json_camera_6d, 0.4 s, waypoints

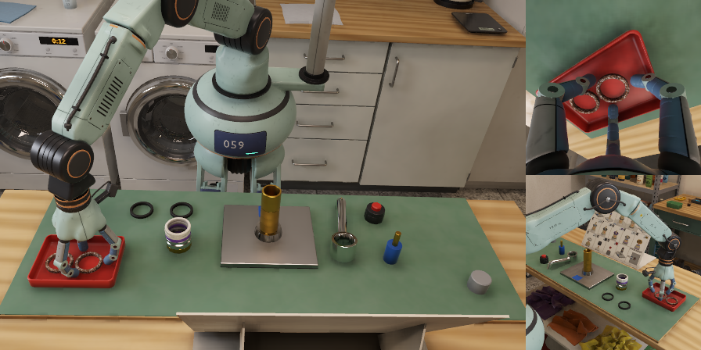R -346 165 947, -6 78 63, 52 56 -65, 58, tips 0 -37 147, 31 18 146, -33 18 147. Base. Camera 764, 5 -79 -62
{"arm": {"position": [-0.346, 0.165, 0.947], "rotation": [0.851, -0.289, 0.439, 0.522, 0.557, -0.646], "gripper": 0.058, "thumb": [0.000, -0.037, 0.147], "index": [0.031, 0.018, 0.146], "middle": [-0.033, 0.018, 0.147]}, "base": [0.000, 0.000, 0.000]}

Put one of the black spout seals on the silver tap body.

{"arm": {"position": [-0.345, 0.153, 0.938], "rotation": [0.851, -0.289, 0.439, 0.522, 0.557, -0.646], "gripper": 0.058, "thumb": [0.000, -0.036, 0.147], "index": [0.031, 0.018, 0.146], "middle": [-0.033, 0.018, 0.147]}, "base": [0.000, 0.000, 0.000]}
